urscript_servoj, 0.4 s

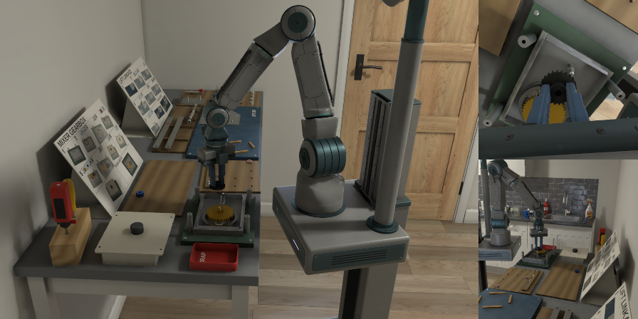R joints -96 -20 -116 137 -30 38 74, 350 -144 119, -1 0 -100, -94 -34 1, 20. Torso joints 558. Base. Camera 562 1180 842, -19 -88 -44, -98 21 1
servoj([-1.6838, -0.3534, -2.0247, 2.3915, -0.5265, 0.6665, 1.2846])
rq_move(208)
set_torso([0.558])
set_base([0.000, 0.000, 0.0000])

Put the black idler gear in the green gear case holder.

servoj([-1.7267, -0.3268, -2.0251, 2.4573, -0.5273, 0.6101, 1.3909])
rq_move(255)
set_base([0.000, 0.000, 0.0002])
